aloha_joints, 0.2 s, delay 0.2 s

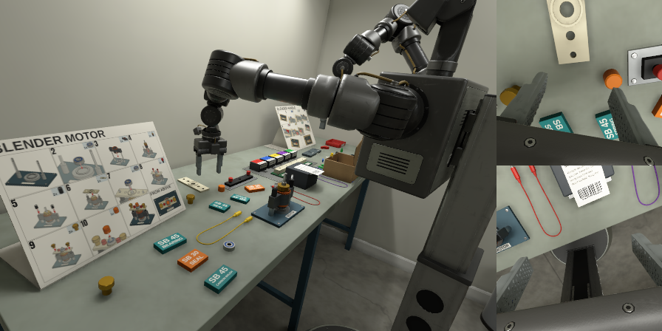R joints 142 12 -118 128 -46 31 -154, 376 -94 290, 0 0 -100, 0 -100 0, 110. L joints 97 29 -113 75 -73 12 123, 608 303 86, -1 0 -100, -21 -98 1, 68. Torso joints 775. Base. Camera -152 878 447, 66 -68 -32, -68 -72 11
[1.699, 0.513, -1.976, 1.302, -1.272, 0.208, 2.152, 0.62, 2.474, 0.202, -2.063, 2.233, -0.807, 0.538, -2.692, 1.00, 0.775, 0.000, 0.000, 0.000]

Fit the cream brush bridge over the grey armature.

[1.622, 0.285, -2.116, 0.707, -1.244, 0.431, 2.167, 0.62, 2.474, 0.201, -2.064, 2.235, -0.805, 0.535, -2.690, 1.00, 0.776, 0.000, 0.000, 0.000]
